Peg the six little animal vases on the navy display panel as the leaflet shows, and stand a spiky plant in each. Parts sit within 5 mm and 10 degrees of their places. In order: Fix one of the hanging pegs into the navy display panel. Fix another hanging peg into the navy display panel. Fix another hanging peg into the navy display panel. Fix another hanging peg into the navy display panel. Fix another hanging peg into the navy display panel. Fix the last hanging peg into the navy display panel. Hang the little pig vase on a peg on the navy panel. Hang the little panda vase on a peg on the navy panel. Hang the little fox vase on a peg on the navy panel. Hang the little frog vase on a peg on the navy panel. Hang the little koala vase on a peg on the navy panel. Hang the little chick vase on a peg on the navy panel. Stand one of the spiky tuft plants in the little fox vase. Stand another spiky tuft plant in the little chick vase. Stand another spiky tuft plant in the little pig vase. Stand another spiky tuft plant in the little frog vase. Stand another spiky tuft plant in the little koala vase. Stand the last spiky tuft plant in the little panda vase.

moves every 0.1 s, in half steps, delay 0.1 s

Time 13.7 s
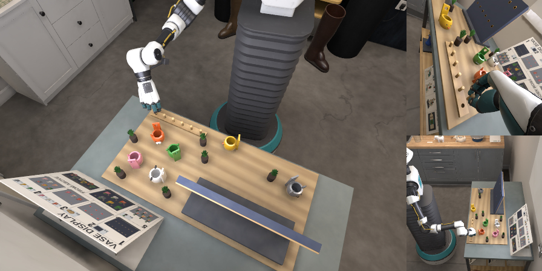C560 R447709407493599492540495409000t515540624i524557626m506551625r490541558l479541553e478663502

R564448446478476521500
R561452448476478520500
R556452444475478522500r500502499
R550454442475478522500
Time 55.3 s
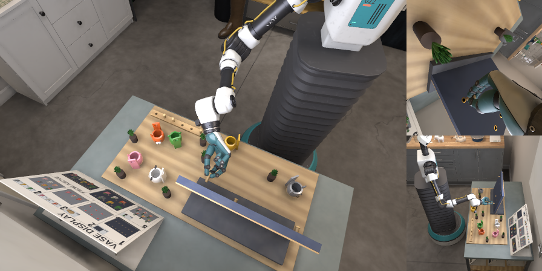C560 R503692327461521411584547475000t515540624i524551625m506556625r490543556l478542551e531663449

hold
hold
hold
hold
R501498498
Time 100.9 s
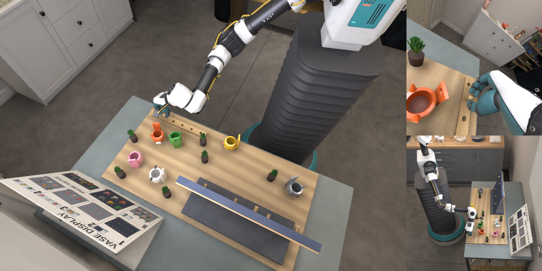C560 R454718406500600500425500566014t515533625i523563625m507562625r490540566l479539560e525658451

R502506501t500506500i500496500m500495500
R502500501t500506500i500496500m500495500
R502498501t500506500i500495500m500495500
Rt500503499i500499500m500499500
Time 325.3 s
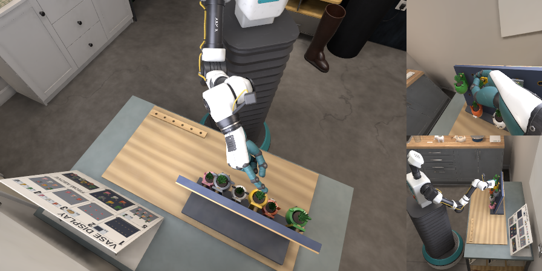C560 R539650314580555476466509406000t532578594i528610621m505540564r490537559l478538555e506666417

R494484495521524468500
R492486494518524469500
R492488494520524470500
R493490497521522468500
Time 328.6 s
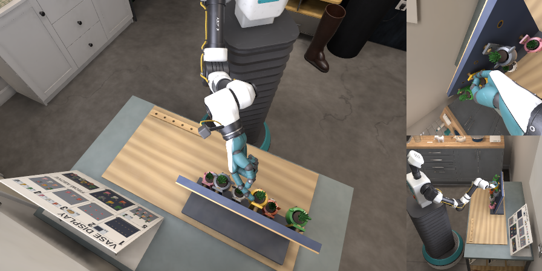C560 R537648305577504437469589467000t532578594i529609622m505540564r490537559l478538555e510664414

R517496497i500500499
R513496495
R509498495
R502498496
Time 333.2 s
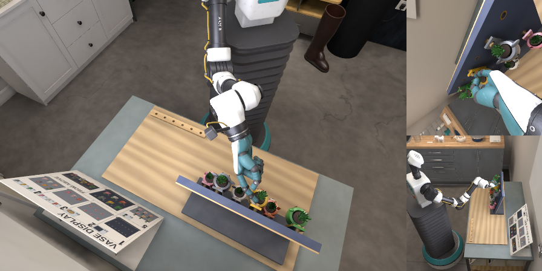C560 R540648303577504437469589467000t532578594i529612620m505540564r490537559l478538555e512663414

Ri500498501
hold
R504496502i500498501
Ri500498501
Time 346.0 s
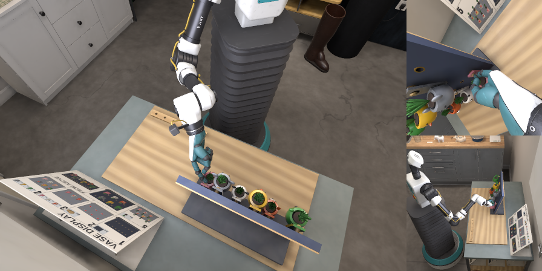C560 R508683327578528444452584475000t532578594i529611621m505540564r490537559l478538555e478672439

Ri502502499
R500496496i503502499
hold
hold
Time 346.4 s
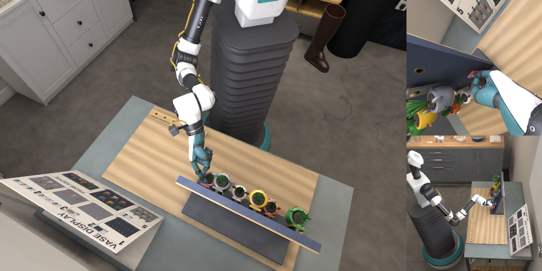C560 R508683327578528444452584475000t532578594i528610622m505540564r490537559l478538555e477672439

R502498501500500500500i504503498
Ri504504498
Ri504503498
hold
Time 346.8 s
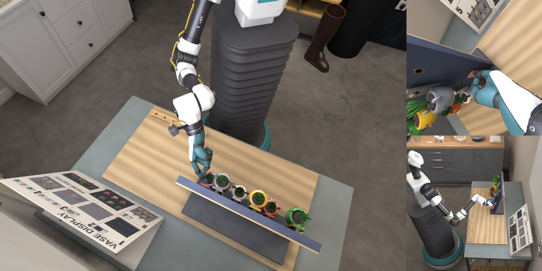C560 R508683327578528444452584475000t532578594i529610621m505540564r490537559l478538555e477672439

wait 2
R502496501
R503496503
R503496503i503502499
hold
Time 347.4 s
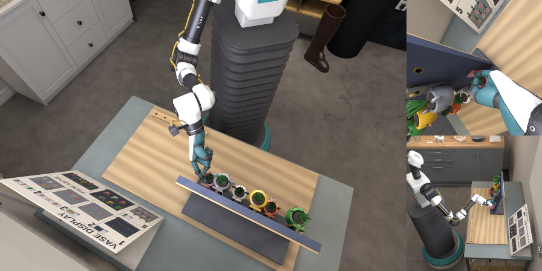C560 R508683328578528444452584475000t532578594i530611621m505540564r490537559l478538555e477672439

Ri501501500
hold
R501496503
R488490512
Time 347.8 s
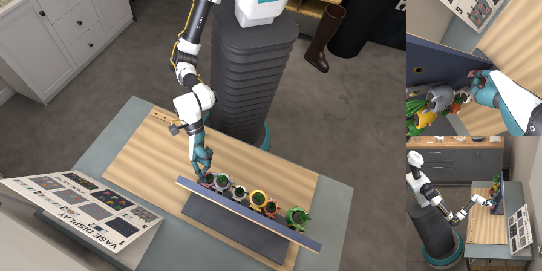C560 R508683328578528444452584475000t532578594i530611621m505540564r490537559l478538555e477672439

R478482521497500501500i500501500
R485462518487498505500i499499500
R506446507476496509500i498498501
R543454502468494508500
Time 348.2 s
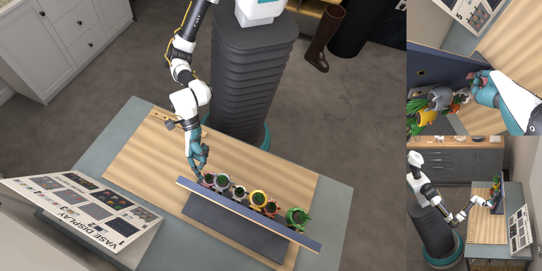C560 R505678330578526443450581470000t532578594i530611621m505540564r490537559l478538555e471670443

R579478500465494504500
R593510498466494502500
R587534491469494501500
R559552485476496500500
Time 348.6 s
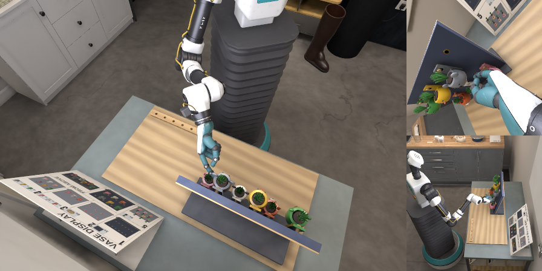C560 R520675330579515441449570450000t532578594i529610622m505540564r490537559l478538555e491680448

R535556481480500500500
R517546481487502501500
R514532484491502500500
R509514491
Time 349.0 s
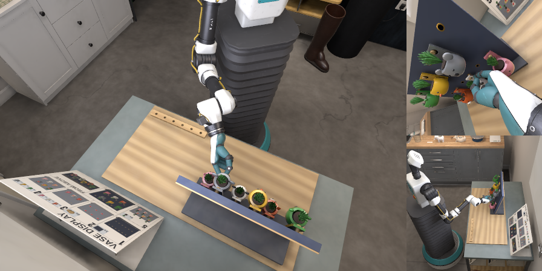C560 R526686325580508440449562441000t532578594i529610622m505540564r490537559l478538555e499682449

hold
R502498501500500500500
hold
hold
R514496493
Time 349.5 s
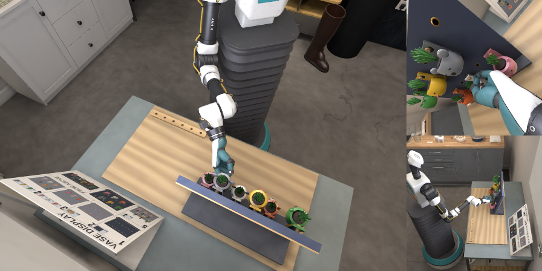C560 R527687324580507440449562440000t532578594i529610622m505540564r490537559l478538555e500682449

R527496488
R531498485
R524500487
R516498490
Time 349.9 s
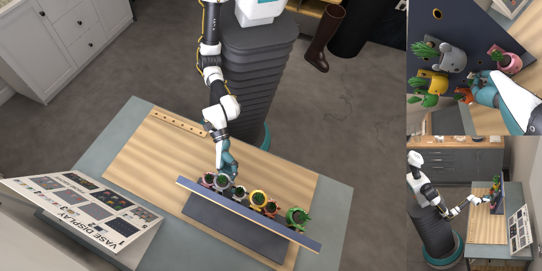C560 R532687322580507440449562440000t532578594i529610622m505540564r490537559l478538555e506681446

R511498494
hold
hold
hold
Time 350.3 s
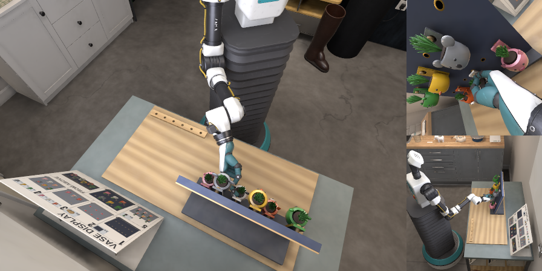C560 R533688320580507440449562440000t532578594i529610622m505540564r490537559l478538555e507681445

R502496501
R500498500
hold
R498498499
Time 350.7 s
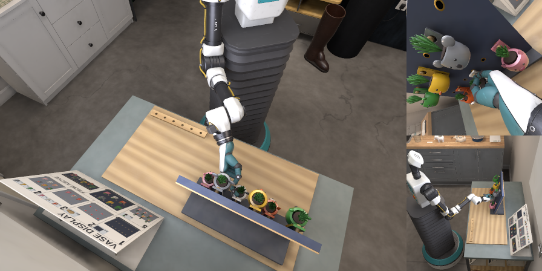C560 R533687320580507440449562440000t532578594i529610622m505540564r490537559l478538555e507681445

R499498497i500501499
hold
R501496498
R499496497i500503499
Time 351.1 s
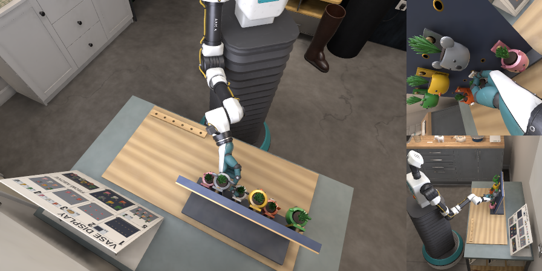C560 R533688320580507440449562440000t532578594i528608622m505540564r490537559l478538555e507681444

Ri501503499
R499498497i501503499
Ri501503499
R501496498
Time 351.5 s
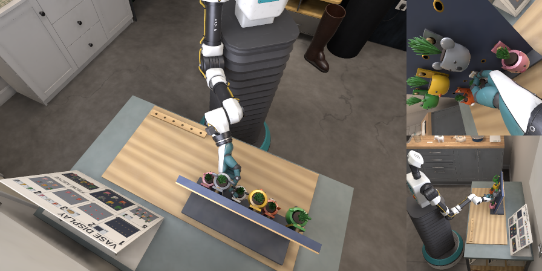C560 R532688319580507440449562440000t532578594i529609622m505540564r490537559l478538555e506681444

R501496498
Ri501504499
hold
R502498501500500500500
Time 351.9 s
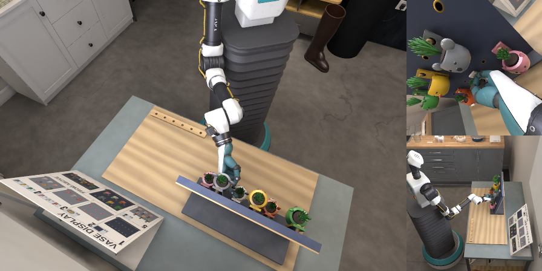C560 R532688319580507440449562440000t532578594i528608622m505540564r490537559l478538555e506681443

Ri502505498
hold
R501498498i502505497
R502498501
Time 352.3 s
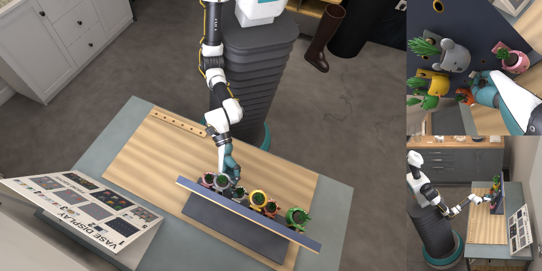C560 R532688319580507440449562440000t532578594i528609622m505540564r490537559l478538555e506681443

R503496503i502506497
hold
hold
hold
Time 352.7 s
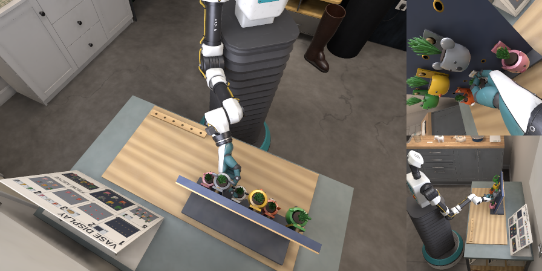C560 R533688319580507440449562440000t532578594i529610621m505540564r490537559l478538555e506681444

R491496511500500500500
R479490523
R478476534503502497500i500501500
R492458538504502495500i499497502
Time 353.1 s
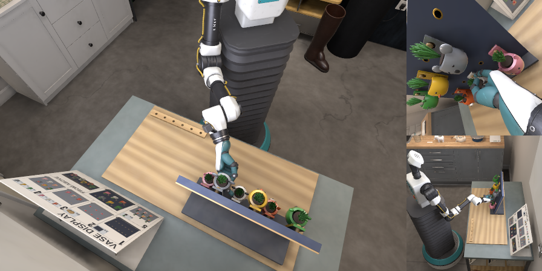C560 R529686323579507440450563441000t532578594i530614619m505540564r490537559l478538555e502681447

R517438530509504491500i499496502
R542430514514504484500i499497501
R565448488518504480500
R578476463521502477500
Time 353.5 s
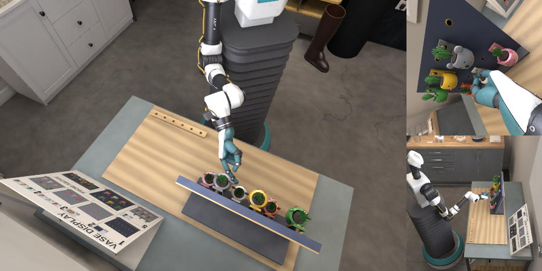C560 R534675327578505438454571447000t532578594i529610621m505540564r490537559l478538555e505682448

R578502449521500477500
R562518449522500481500
R537530451520502485500
R520532456517504488500
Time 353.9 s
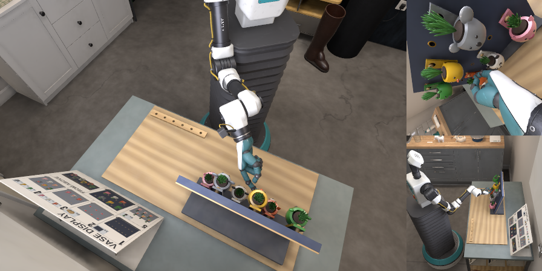C560 R549677315578503438466586462000t532578594i529610621m505540564r490537559l478538555e519676433

R509524467512504492500
R509516475
R506506487503502499500
hold
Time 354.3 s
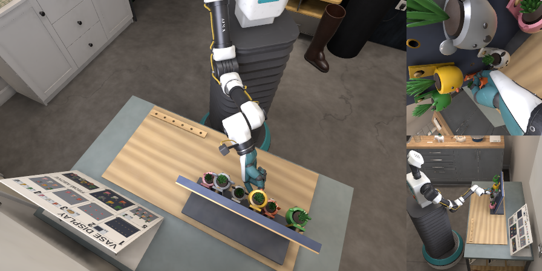C560 R550682309577503437469589467000t532578594i529610621m505540564r490537559l478538555e520673428

hold
hold
hold
R514496493
R527496484
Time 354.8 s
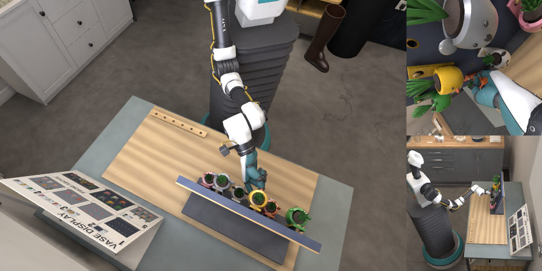C560 R551682308577503436469589467000t532578594i529610621m505540564r490537559l478538555e521673427

R531496481
R524498487
R517496492
R511496496
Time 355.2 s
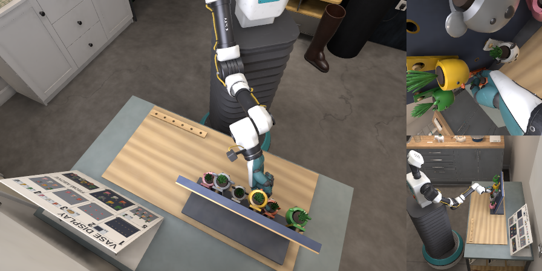C560 R556682305577503436469589467000t532578594i529610621m505540564r490537559l478538555e524670424

hold
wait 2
R502496501
R500496500499498502500
R498496499
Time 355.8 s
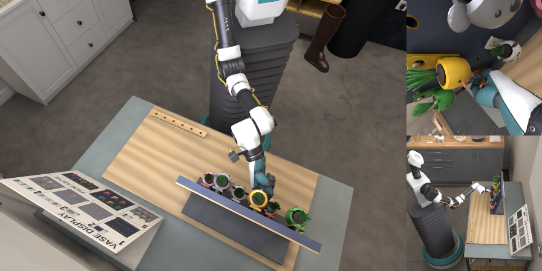C560 R556682304577504436469589467000t532578594i529610621m505540564r490537559l478538555e525669424

hold
R498496499
hold
R498496499
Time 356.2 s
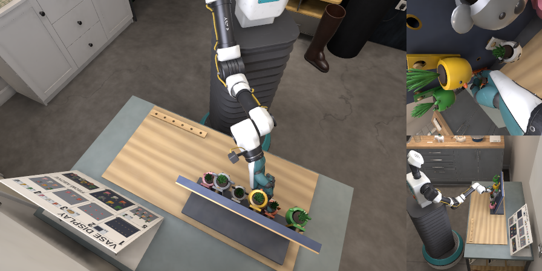C560 R556682304578504437469589467000t532578594i528610621m505540564r490537559l478538555e524669423

R500498500
R500498500
R501498498i502501500
R499498497
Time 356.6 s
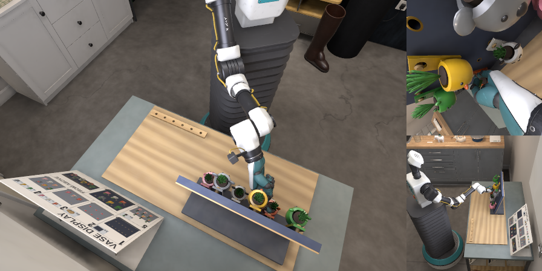C560 R555682303578504437469589467000t532578594i528609622m505540564r490537559l478538555e524669423

Ri502502499
R500496500
hold
Ri502504499
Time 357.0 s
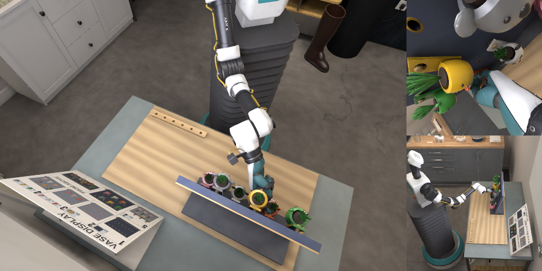C560 R555682303578504437469589467000t532578594i528608622m505540564r490537559l478538555e524669422

hold
Ri503504498
hold
Ri503505498
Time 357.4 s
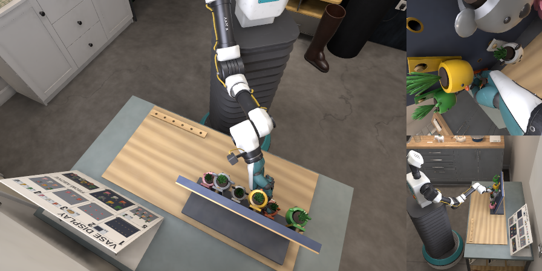C560 R555682303578504437469589467000t532578594i528608622m505540564r490537559l478538555e524669422

Ri503505498
hold
R503496503i503505498
R502496505i503505498
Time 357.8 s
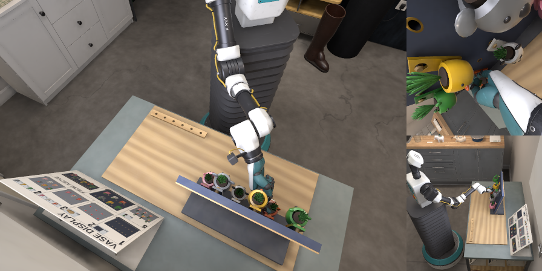C560 R555682303578504437469589467000t532578594i528609622m505540564r490537559l478538555e524669422

Ri503505498
hold
hold
R487496514
R477492527
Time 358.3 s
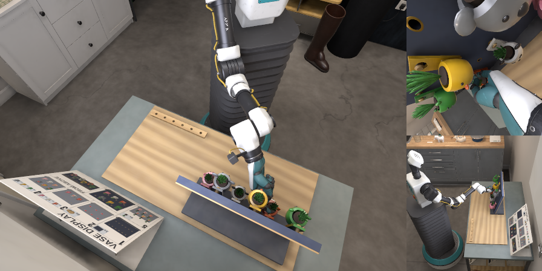C560 R555682303578504437469589467000t532578594i529611621m505540564r490537559l478538555e523670423

R479478541502500501500i501502499
R493456550503500499500i498497501
R516430542503498497500
R534412526504496495500i498497501
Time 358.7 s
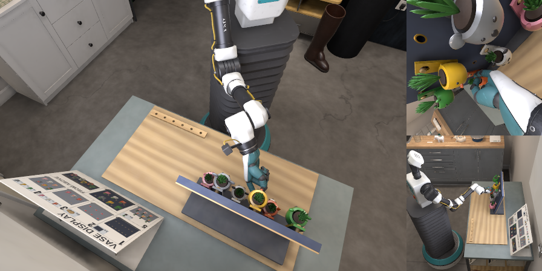C560 R551676311577505437469590469000t532578594i530612620m505540564r490537559l478538555e523673429

R539402500
R533402480501498498500
R518410460497500501500
R506424448495500502500
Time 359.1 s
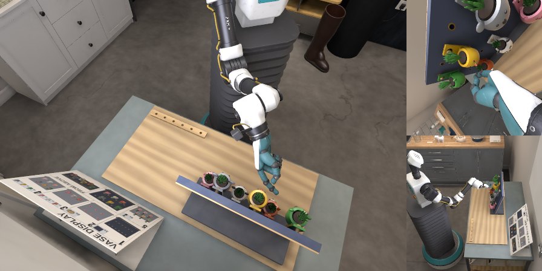C560 R558659311578504438471591470000t532578594i529610621m505540564r490537559l478538555e528668423

R497444444495502502500
R494462445497502503500
R501484454
R509496465
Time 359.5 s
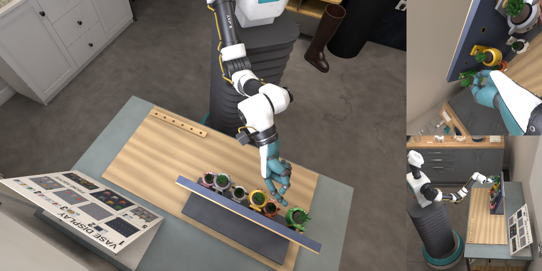C560 R558647298578504437469589467000t532578594i529610621m505540564r490537559l478538555e528657410

R508502482499502502500
hold
hold
hold
